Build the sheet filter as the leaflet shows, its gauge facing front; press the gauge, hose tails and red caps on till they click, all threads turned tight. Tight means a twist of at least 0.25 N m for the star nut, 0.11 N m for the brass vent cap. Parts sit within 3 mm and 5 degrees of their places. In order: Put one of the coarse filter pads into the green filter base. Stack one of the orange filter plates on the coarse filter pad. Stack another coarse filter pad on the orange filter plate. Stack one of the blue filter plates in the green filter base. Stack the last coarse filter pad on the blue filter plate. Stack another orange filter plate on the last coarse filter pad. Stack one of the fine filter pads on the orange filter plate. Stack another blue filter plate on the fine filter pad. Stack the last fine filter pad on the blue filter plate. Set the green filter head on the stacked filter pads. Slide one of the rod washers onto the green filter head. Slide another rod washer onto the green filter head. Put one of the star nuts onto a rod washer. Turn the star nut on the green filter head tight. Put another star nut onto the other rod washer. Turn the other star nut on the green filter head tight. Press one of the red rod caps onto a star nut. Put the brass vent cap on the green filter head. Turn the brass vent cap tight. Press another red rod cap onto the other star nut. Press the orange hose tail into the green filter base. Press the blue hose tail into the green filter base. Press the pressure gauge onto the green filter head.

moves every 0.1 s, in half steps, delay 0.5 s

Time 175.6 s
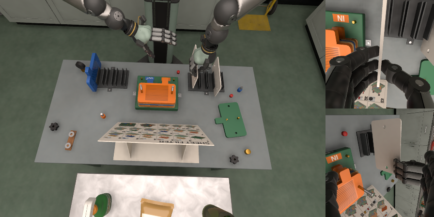C568 R503661390578563499563422499126t500424645i523574647m500574647r477574647e380601423 L543674368488599499599512498000t500508645i523493646m500493647r477493646e609580406

L466478506502500538500
L466476506500500538500
L466478506500500538500e521518525
L468480506502500536500e515520517
L468480506502500534500
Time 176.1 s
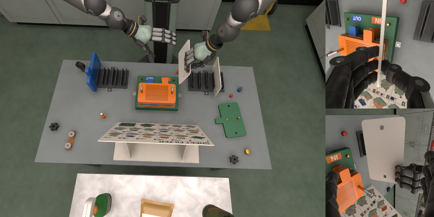C568 R503661390578563499563422499126t500424645i523574647m500574647r477574647e380601423 L533667368455589500589545498000t500508644i523493646m500493647r477493646e620585415

L476484503499500526500
hold
L498496502500500504500
hold
hold
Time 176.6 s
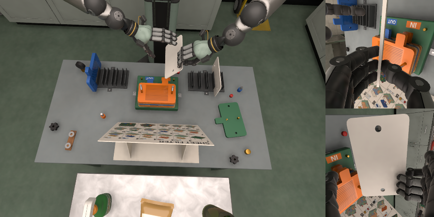C568 R503661390578563499563422499126t500424645i523574647m500574647r477574647e380601423 L523661369428569501569572498000t500508644i523493646m500493647r477493646e626591422

hold
hold
L500500504
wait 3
R512506503500500508500
R526512503501500514500
R532518502499500514500 L500498502
